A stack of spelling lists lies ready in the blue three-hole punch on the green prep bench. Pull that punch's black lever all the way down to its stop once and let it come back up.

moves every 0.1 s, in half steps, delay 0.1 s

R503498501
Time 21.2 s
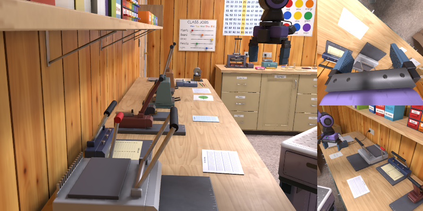C514 R588527510500600500567500426094e683434508

R496502505501498502500
R486506508502496503500
R466514517503494510500
R444522527506490515500
R425530534508486518500
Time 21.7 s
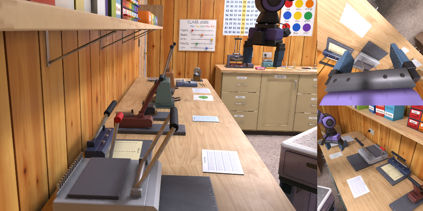C514 R581530513494600503571507429094e677433508

R412534540510484522500
R406536541511482524500
R404538542509482525500
R401538541509482525500
R400536539512482525500
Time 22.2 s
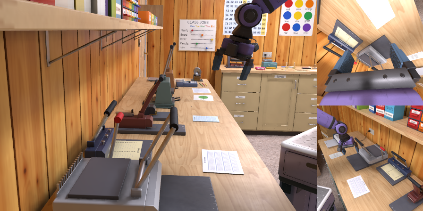C514 R555541524473596509578527443094e654434508

R400536535512482525500
R398536534510482526500
R399534533509482525500
R401532532509482525500
R397532529510482526500
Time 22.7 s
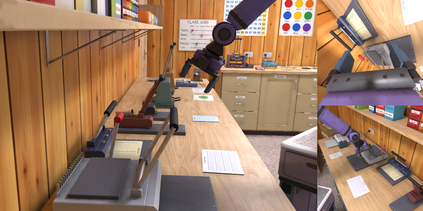C514 R527551533451586511578549461094e630440512

R398532527512482525500
R397532525512482525500
R398530522509480525500
R399528519509482525500
R397528516510482526500
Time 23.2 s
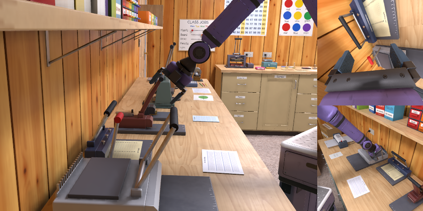C514 R499560540432573509570568480094e608452524

R394528511510482526500
R397526512509482525500
R407522506508484523500
R425516505506486519500
R445510501506490515500
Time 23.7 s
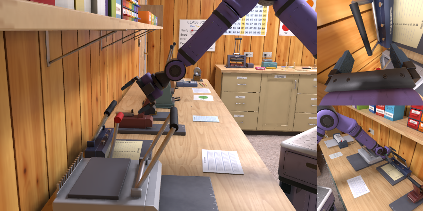C514 R473568542418557503557582496094e590469535

R467506502503494510500
R485500497501496506500
R497496502
hold
hold
hold
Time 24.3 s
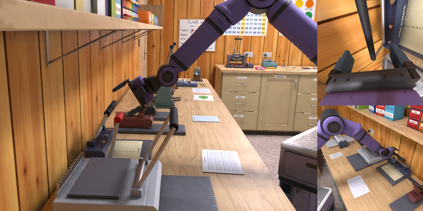C514 R467569542415553501553585499094e587473537

hold
hold
R506494499
hold
R504494500
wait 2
R491504505500500500492
R477512513500500500483
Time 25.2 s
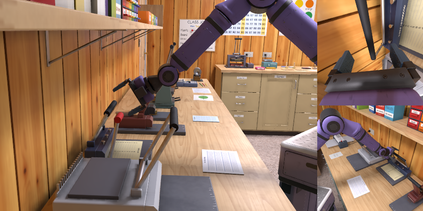C514 R468569542415553501553585499094e587473537

R463524516
R454526516500498500492
R454528512
R459524509501498502491
R470516500
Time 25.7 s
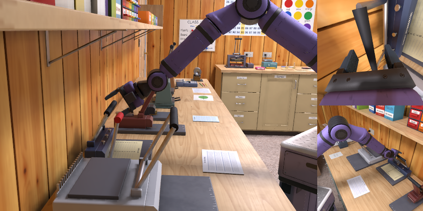C514 R456576546415553500553585500060e579485542

R484508500
R495500498
hold
hold
R503496501500500500460
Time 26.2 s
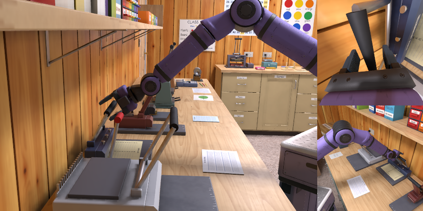C514 R452579546415553500553585500060e577488542

R503496501500500500460
R504496500500500500460
R504496500500500500465
R503496501500500500500
hold
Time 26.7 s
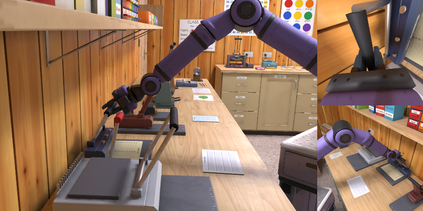C514 R452579547415553500553585500021e577488542

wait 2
R509500500500500504500
R513506499501500511500
R523518501501500518500e499506507
R532530500500500525500
R535540501501500527500
R533546502500500525500
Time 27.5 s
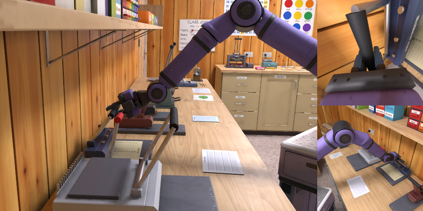C514 R457581546407537500537593500021e577489543

R530552501500500525500
R526554502498500526500
R523558504500500525500
R518556504498500522500
R514554504498500517500
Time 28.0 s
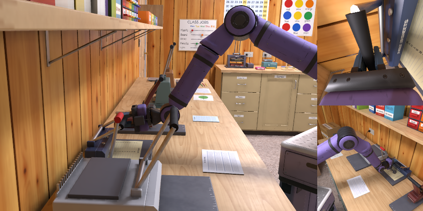C514 R465590546401510500510599501022e572500547

R509550504500500512500
R505542504498500505500
R502536503498500501500e491534512
hold
R502538503499500498500
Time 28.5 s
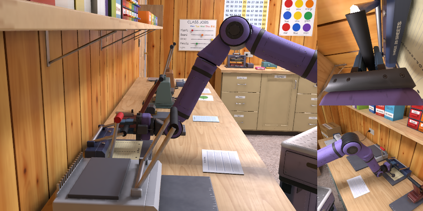C514 R466593546400499500499600501021e570505549

hold
hold
R497530504499500489500
R495518503499500482500
R486500503499500473500
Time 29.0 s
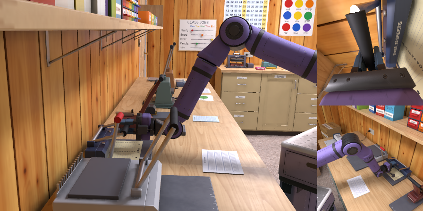C514 R466593546400501500501600501021e571503548

R479484503499500466500
R474478503499500466500
R471476502499500466500
R469478501499500466500
R468476500499500466500
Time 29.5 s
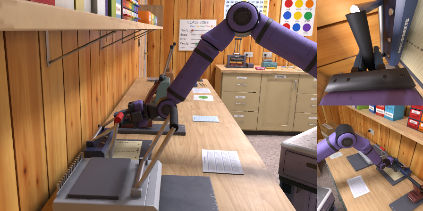C514 R460584546405531500531595500021e576490543

R472478499501500470500
R476478497501500477500
R483482498500500484500
R490484499500500491500
hold
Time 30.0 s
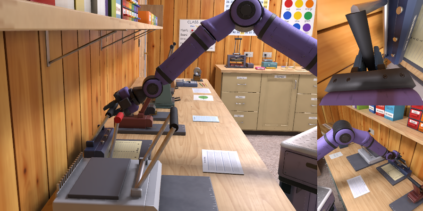C514 R453579547415553500553585500021e577488541

hold
hold
R503490498501498502540
R505490497501498502540
R512490500501500502540
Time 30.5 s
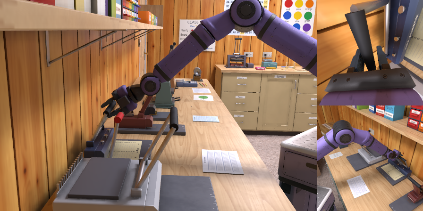C514 R452578546416553500553584500055e577487542

R518488499500500500539
R532480500
R546470500
R563464497
R575460495e550440500
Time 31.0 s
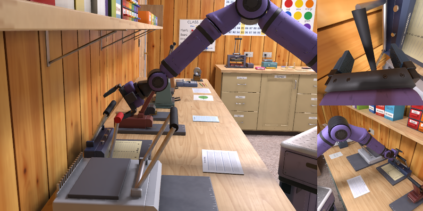C514 R462573546416554500554584500094e584478541

R584462495e556438499
R585466492e556442494
R577472490
R566478491
R549484493500500500500
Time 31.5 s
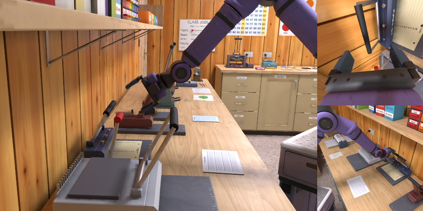C514 R483565544415553500553585500094e597464539

R532490496
R517494497
hold
hold
hold
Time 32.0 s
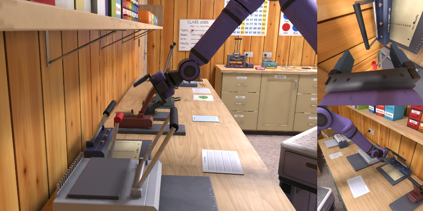C514 R486564543415553500553585500094e600461538

hold
hold
hold
hold
hold
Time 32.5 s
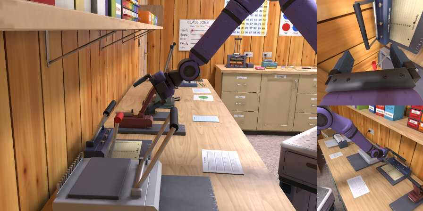C514 R486564543415553500553585500094e600461538

hold
hold
hold
hold
hold
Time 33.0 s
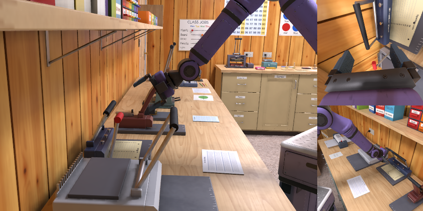C514 R486564543415553500553585500094e600461538

done
